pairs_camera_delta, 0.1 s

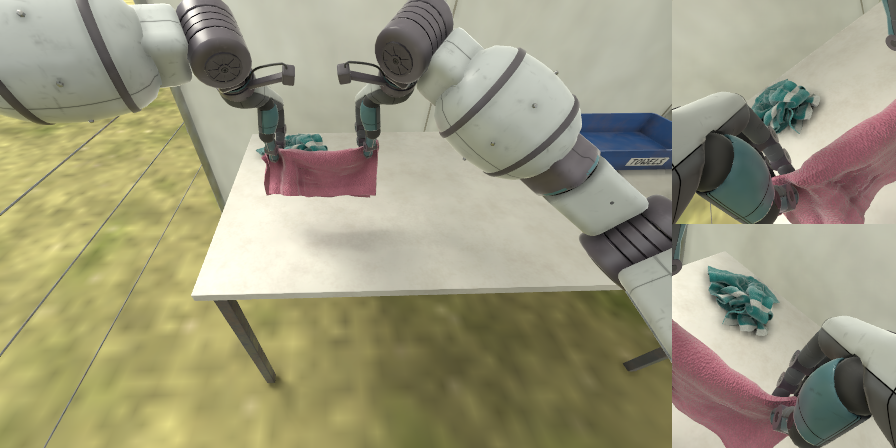R 73 -170 613, 1 73 68, -15 -67 73, 1, tips 24 51 151, 30 73 155, 6 72 154. L -138 -162 607, 1 73 68, -6 68 -73, 4, tips 23 -47 152, 30 -70 153, 6 -72 153. Base. Head 0 46. Camera 544, 0 -70 -72

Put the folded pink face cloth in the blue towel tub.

R: position x=+0 y=+0 z=+0 grip=-1 thumb thumb_x=+1 thumb_y=+18 thumb_z=-7 index index_x=-1 index_y=-16 index_z=-6 middle middle_x=+0 middle_y=-8 middle_z=-3 | L: position x=+0 y=+0 z=+0 grip=-4 thumb thumb_x=+1 thumb_y=-19 thumb_z=-7 index index_x=+0 index_y=+12 index_z=-4 middle middle_x=+0 middle_y=+6 middle_z=-3 | base forward=+3 left=-17 turn_left=+0.0 | head pan=+0.1 tilt=+0.0
